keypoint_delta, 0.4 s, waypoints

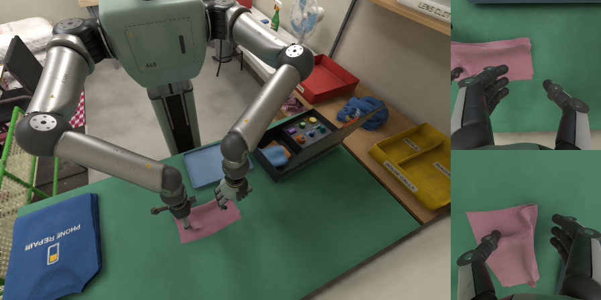R -159 791 271, -3 100 7, -36 -8 93, 87, tips 0 -53 145, 23 51 147, 0 52 147, -23 52 147. L 30 711 301, 0 100 1, 96 -1 30, 59, tips 0 39 145, 23 -38 147, 0 -38 147, -23 -38 147. Base. Camera 820, 0 81 59, 100 0 0

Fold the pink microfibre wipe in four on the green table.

R500503500501500496498499504t500500500i500500500m500500500r500500500 L501500499501500505496499492t500500500i500500500m500500500r500500500 B500500500
